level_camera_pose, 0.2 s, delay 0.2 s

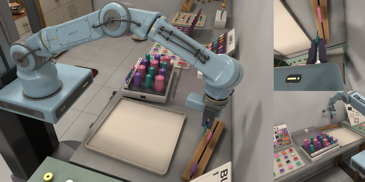R 224 496 477, 0 100 0, 84 0 -54, 7. Camera 633, 0 61 79, 100 0 0
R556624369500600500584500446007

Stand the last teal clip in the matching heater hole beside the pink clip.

R545616390500600499587500451000
